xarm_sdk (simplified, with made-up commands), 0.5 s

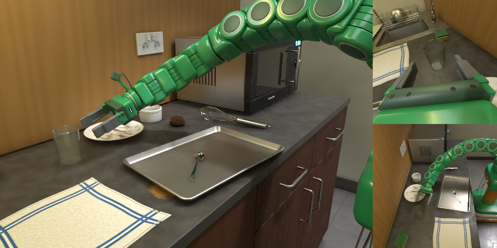R 782 473 93, 24 90 -36, 97 -26 0, 94. Camera 68 906 374, 61 -72 -33, -77 -64 -2
arm.set_servo_cartesian([782.5, 472.7, 93.1, 179.9, -68.9, 75.2])
arm.set_gripper_position(846)

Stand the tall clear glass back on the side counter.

arm.set_servo_cartesian([779.2, 455.4, 109.1, 180.1, -68.6, 75.3])
